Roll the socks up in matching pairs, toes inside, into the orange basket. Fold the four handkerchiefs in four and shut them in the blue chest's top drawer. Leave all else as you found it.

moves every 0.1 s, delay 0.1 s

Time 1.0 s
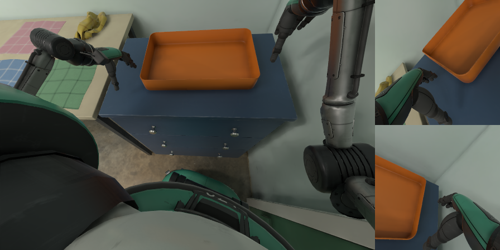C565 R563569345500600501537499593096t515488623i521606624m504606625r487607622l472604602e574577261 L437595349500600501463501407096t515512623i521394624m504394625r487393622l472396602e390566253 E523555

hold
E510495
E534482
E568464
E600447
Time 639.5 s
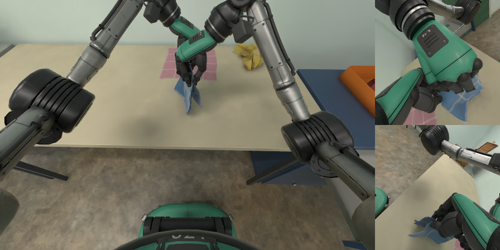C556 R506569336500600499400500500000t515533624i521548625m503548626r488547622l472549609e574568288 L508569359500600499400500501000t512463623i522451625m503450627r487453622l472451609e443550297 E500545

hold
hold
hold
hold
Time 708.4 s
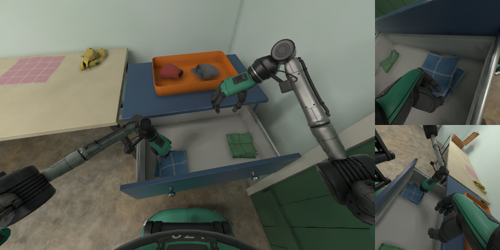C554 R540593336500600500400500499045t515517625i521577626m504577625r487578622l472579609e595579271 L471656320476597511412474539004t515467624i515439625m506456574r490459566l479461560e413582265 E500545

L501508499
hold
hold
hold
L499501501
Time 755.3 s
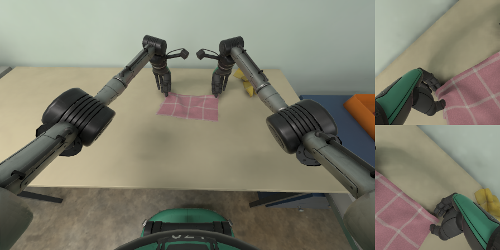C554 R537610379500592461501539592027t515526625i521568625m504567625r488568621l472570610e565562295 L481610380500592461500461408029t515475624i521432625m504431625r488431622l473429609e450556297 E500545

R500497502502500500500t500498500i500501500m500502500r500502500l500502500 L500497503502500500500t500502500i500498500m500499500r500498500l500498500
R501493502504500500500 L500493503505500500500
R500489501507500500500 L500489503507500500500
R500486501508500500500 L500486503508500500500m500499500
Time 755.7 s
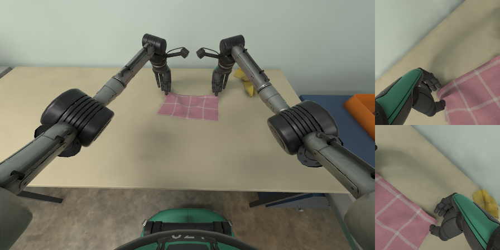C554 R537608380500594465501535594029t515524625i521569625m504569625r488570621l472571610e565562294 L481608381500594466499466406031t515476624i521430625m504430625r488430622l473427609e449557296 E500545

R500487500508500500500 L500486503508500500500
R500492500 L500492501
R500497500
R500499500500500500500 L500499500500500500500
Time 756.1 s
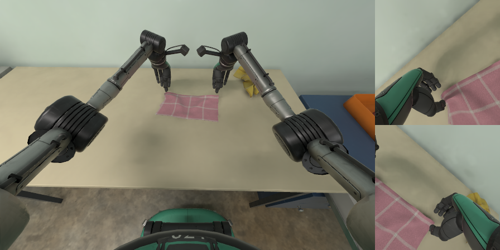C554 R537603380500597474501526597030t515524625i521569625m504569625r488570621l472572610e570566292 L481604383500597474500474403032t515477624i521430625m504430626r488429622l473427609e445560295 E500545

hold
hold
R500501498506500500500 L500500500507500500500
R501501497513500499500e519519485 L500501501513500500500
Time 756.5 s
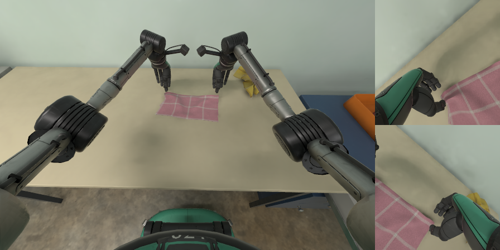C554 R537603380500597475501525597030t515524625i521569625m504569625r488570621l472572610e570566292 L481604383500597475500475403032t515477624i521430625m504430626r488429622l473427609e445560295 E500545

R501502495516500499500 L500502500516500500500
R501501495516500500500 L501500500516500499500e479517487
R501502496516500500500 L501501500516500499500
R501502496516500500500 L500501501516501500500
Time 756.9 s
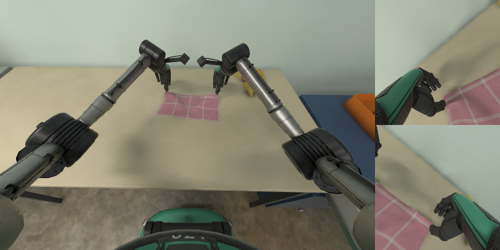C554 R538604380500600495501505600030t515524625i521569625m504569625r488570621l472572610e577574285 L481604384500600495500495400032t515477624i521430625m504429626r488429622l473427609e437568290 E500545

R501503496516499500500 L500502501516501500500
R501503496515499500500 L501502501515500499500
R501505497509500500500 L501505500509500499500
R500507499 L500508499
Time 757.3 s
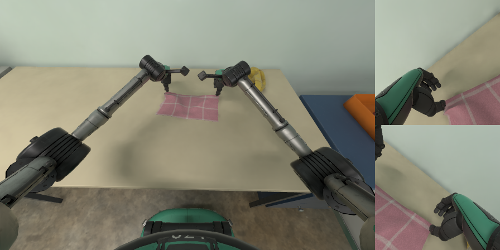C554 R538605379500598520501480598030t515524625i521569625m504569625r488570621l472572610e584581276 L481605386500598520500520402032t515477624i521430625m504429626r488429622l473427609e431574284 E500545

R500509500 L500509500
R500509500500500500500 L500510500
R500508500 L500509500
R500508500 L500508499
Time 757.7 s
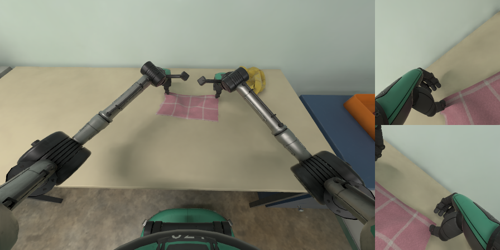C554 R538609379500598521501479598030t515524625i521569625m504569625r488570621l472572610e584583274 L481609386500598520499520402032t515477624i521430625m504429626r488429622l473427609e431576282 E500545

L500505500
R500502499 L500502500
hold
hold
hold
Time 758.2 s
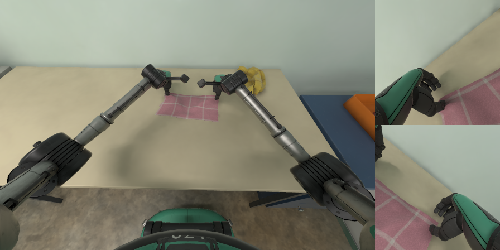C554 R538611379500598521501479598030t515524625i521569625m504569625r488570621l472572610e584583274 L481611386500598521499521402032t515477624i521430625m504429626r488429622l473427609e431576282 E500545

hold
R501499502 L499499502
R501499504 L499499505
R500499506 L499499506
R500500506 L498499505
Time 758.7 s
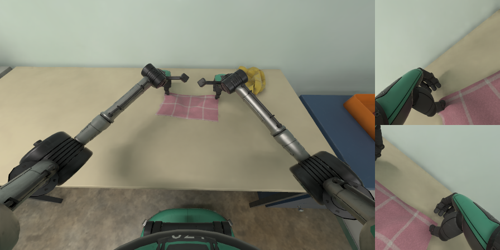C554 R538611380500598521501479598030t515524625i521569625m504569625r488570621l472572610e583583274 L480611387500598520499520402032t515477624i521430625m504429626r488429622l473427609e431576283 E500545

R501499505 L498500505
R501499505 L499500505
R501499505 L499499506
R501500505 L498499506
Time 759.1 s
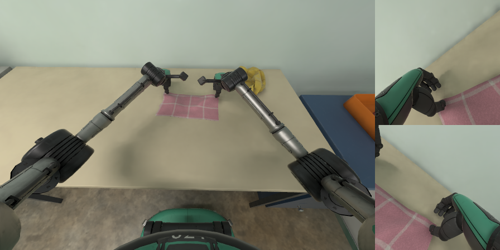C554 R539611382500598521501479598030t515524625i521569625m504569625r488570621l472572610e582582276 L480611389500598520499520402032t515477624i521430625m504429626r488429622l473427609e432575284 E500545

R501500505 L498499505
R501500505 L498499505
R500499505 L499499505
R500499504 L499500505
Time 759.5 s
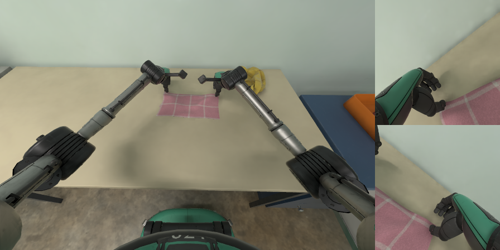C554 R539611385500598521501479598030t515524625i521569625m504569625r488570621l472572610e581581277 L479611392500598520499520402032t515477624i521430625m504429626r488429622l473427609e433574285 E500545

R500499503 L499500503
R500499501
hold
hold
R500493499 L499493500
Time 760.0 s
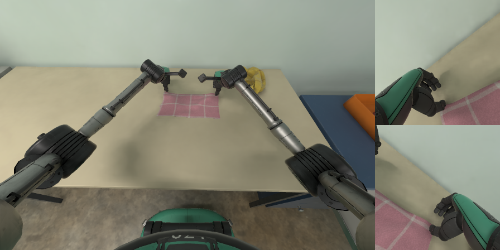C554 R539610386500598521501479598030t515524625i521569625m504569625r488570621l472572610e581581278 L479611393500598520499520402032t515477624i521430625m504429626r488429622l473427609e434573286 E500545

R500486500 L499485501
R500482500 L499481501
R501484499500499500500t500498500i500503500m500503500r500502500l500503500 L498483500501501500500t500503500i500497500m500497500r500497500l500497500
R502488498500497500500t500495500i500505500m500505500r500505500l500505500 L495490497502506500500t500504500i500496500m500496500r500496500l500496500
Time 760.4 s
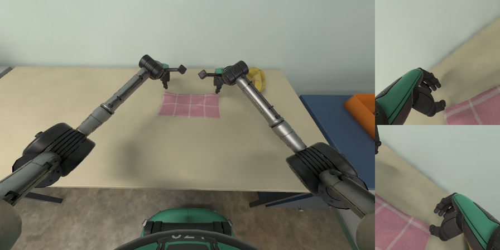C554 R539606386500598521501479598030t515524625i521569625m504569625r488570621l472572610e581580279 L478606393501598521499521402032t515477624i521430625m504429626r488429622l473427609e434572286 E500545

R503493496500496500500 L492496493503511499500
R504496495499495500500 L491500491503514497500e474502489
R504496494499494500500i500501500 L491500491503515497500
R504495494500495500500 L491501491503515497500
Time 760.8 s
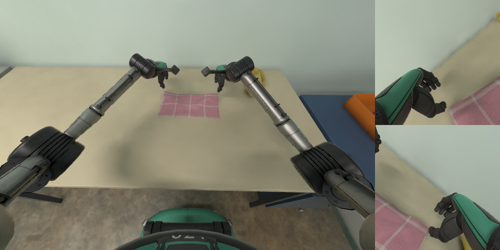C554 R540603384499598520496480598039t515520625i521574625m504574625r487575621l472576610e584579278 L476603391505597524487525404039t515480624i521426625m504426626r488426622l473424609e426573283 E500545

R505496494500495500500 L491501491503515497500
R504496495499494500500 L491500491503515497500
R505497495499494500500 L490501491503515497500
R504496495500495500500 L490500491503515497500
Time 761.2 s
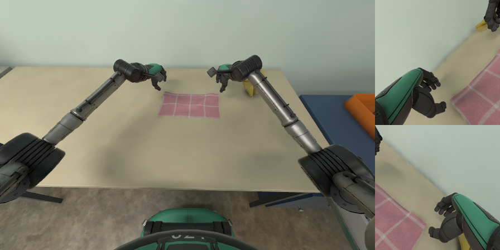C554 R542601382498598520489480597040t515519625i521574625m504574625r487575621l472576610e588579277 L473603388513596526469529409039t515480624i521426625m504426626r488425622l473423609e417572279 E500545

R504496494500495500500 L491500491503515497500
R504496494499495500500 L491500492503515498500
R504496495499495500500e511495498 L491501492503515498500
R505496495499495500500 L491501492503515497500
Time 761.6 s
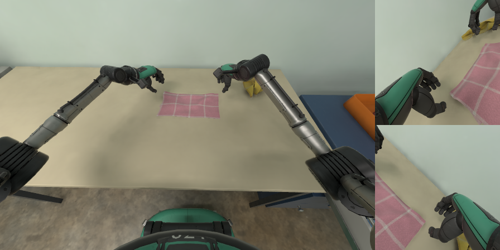C554 R543599379497598519480481596040t515519625i521574625m504574625r487575621l472576610e591578275 L469603384523593527449535421039t515480624i521426625m504426626r488425622l473423609e411570276 E500545

R505496495499494500500 L491501491503515497500
R504496494500494500500 L491500492503516497500
R504496494500495500500 L491500492503516497500
R505496494499495500500 L492500492503515498500
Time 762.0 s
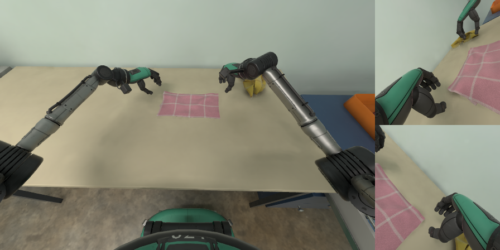C554 R545598377495598518472481594040t515519625i521574625m504574625r487575621l472576610e595576274 L466604380532591526435541436039t515480624i521426625m504426626r488425622l473423609e409571274 E500545

R505496495499495500500 L492500492503515498500
R504496495500495501500 L492500492503515498500
R504496495500494501500 L491500492503515497500
R504496495499494500500 L491500492503515497500
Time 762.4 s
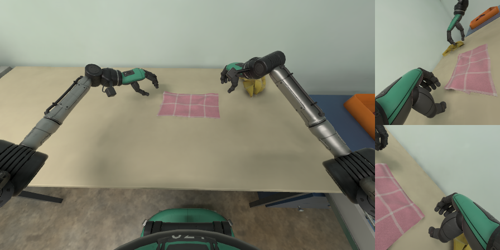C554 R547597375494598517466482592040t515519625i521574625m504574625r487575621l472576610e598575273 L463604377539589523425545452039t515480624i521426625m504426626r488425622l473423609e411572275 E500545

R504496495499495500500 L492500493503514498500
R503497497 L495500495502509499500
R501499498500499500500
hold
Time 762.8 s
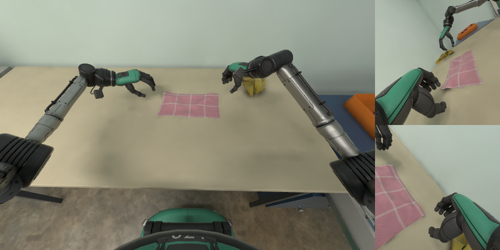C554 R548595373493598516459483589040t515519625i521574625m504574625r487575621l472576610e600574272 L459604374547587518419550471039t515480624i521426625m504426626r488425622l473423609e414570278 E500545

L500499500
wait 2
Lt500501500i500498500m500501499
R500499500 Lt500508502i499490502m500510495r500505498l500501500
Lt500519501i497480501m501522480r501520487l503515497
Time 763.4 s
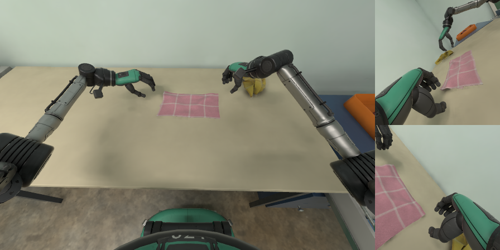C554 R549595373493598516459483589040t515519625i521574625m504574625r487575621l472576610e600574271 L459604373547587518418550471040t515481624i521425625m504426625r488425622l473423609e414570279 E500545

Lt500526499i495476499m502528461r502531467l506534481
Lt500523497i495480496m502518458r502527454l506534463
Li497489497m501506474r501512462l502519458
Lm500501490r501502480l501504475
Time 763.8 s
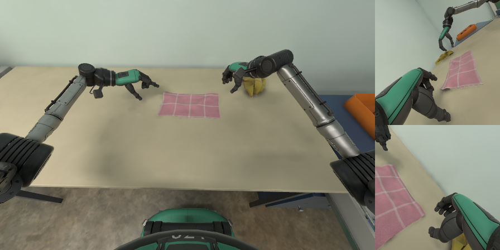C554 R549595373493598516459483589040t515519625i521574625m504574625r487575621l472576610e600574272 L459604374547587518418550471065t515507624i516398625m506456586r489458587l478458588e414570279 E500545

Lm500500497l500499489
Lr500500498
L501500500499499501500t500493501i500503501r500500498l500499497
L504499500497494503500t500491502i500509502
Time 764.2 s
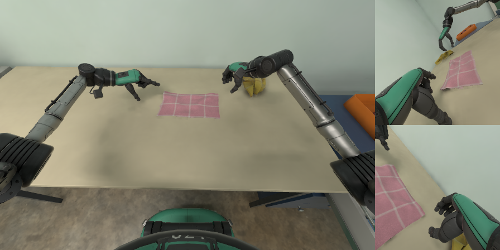C554 R549595373493598516459483589040t515519625i521574625m504574625r487575621l472576610e600574272 L459604373547587518418550471071t515512623i515395624m506456575r490460567l479461562e414570279 E500545

L507498500496489506500t500492501i500511501
L509497500495487507500t500495500i500506500e485498490
L509497500495487507500t500496500i500504500
L509497501495486507500t500496500
